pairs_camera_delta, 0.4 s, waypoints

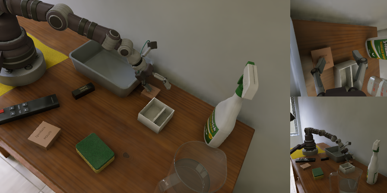R 45 -30 742, 54 58 61, 78 -9 -61, 68. Camera 593, 13 -64 -76

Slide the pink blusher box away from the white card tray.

position x=-27 y=+30 z=-25 rotation rx=+0.7 ry=-4.5 rz=+3.8 grip=+1
